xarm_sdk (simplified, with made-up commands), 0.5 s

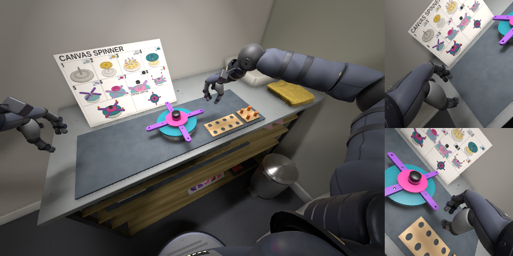R 574 -267 988, 0 0 -100, 89 45 0, 21, tips 15 29 124, 23 65 125, 6 65 125, -10 40 66, -22 39 59. L 489 261 1035, 0 0 -100, -99 12 0, 49, tips 15 -15 125, 24 -79 125, 7 -79 126, -10 -41 66, -21 -39 59. Base. Camera 125 -25 1355, 64 -22 -74, -32 -95 0
right.set_servo_cartesian([574.3, -266.6, 988.0, 179.8, -0.1, 116.9])
right.set_gripper_position(182)
right.move_thumb(15.5, 29.3, 123.9)
right.move_index(23.5, 64.6, 124.7)
right.move_middle(6.2, 65.1, 124.5)
right.move_ring(-9.8, 40.1, 65.6)
right.move_little(-21.7, 39.0, 59.1)
left.set_servo_cartesian([488.8, 260.6, 1035.0, -179.9, -0.2, -97.1])
left.set_gripper_position(436)
left.move_thumb(15.0, -14.7, 124.6)
left.move_index(24.2, -79.0, 125.4)
left.move_middle(6.5, -78.8, 125.6)
left.move_ring(-9.6, -40.6, 66.0)
left.move_little(-21.1, -39.0, 59.3)
base.move(0.0, 0.0, 0.0)

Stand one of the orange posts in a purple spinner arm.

right.set_servo_cartesian([568.5, -373.3, 987.6, 180.2, 0.3, 96.7])
right.set_gripper_position(207)
right.move_thumb(15.5, 27.3, 124.8)
right.move_index(23.6, 65.6, 125.1)
right.move_middle(6.2, 66.1, 125.5)
right.move_ring(-9.8, 40.1, 66.6)
right.move_little(-21.5, 39.0, 59.2)
left.set_servo_cartesian([488.9, 260.8, 1034.7, -179.9, -0.2, -97.1])
left.set_gripper_position(438)
left.move_thumb(15.2, -15.0, 124.7)
left.move_index(24.2, -78.4, 125.5)
left.move_ring(-9.7, -40.6, 65.6)
left.move_little(-21.5, -39.6, 58.5)
base.move(0.1, 0.0, 0.0)
